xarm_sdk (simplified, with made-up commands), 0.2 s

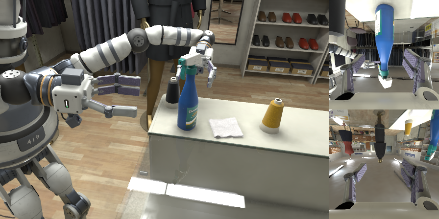R 493 46 254, 83 55 -11, -55 83 0, 89. L 475 390 150, 24 -92 -31, 97 25 0, 97. Camera 766 -275 507, -43 71 -56, 85 53 2
right.set_servo_cartesian([493.4, 46.4, 254.0, -179.7, 83.8, -146.1])
right.set_gripper_position(630)
left.set_servo_cartesian([475.5, 389.7, 149.9, 179.9, 72.0, 104.3])
left.set_gripper_position(687)

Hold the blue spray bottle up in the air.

right.set_servo_cartesian([493.4, 46.2, 254.1, -179.9, 83.8, -146.2])
left.set_servo_cartesian([484.1, 356.7, 130.8, 179.9, 72.0, 102.8])
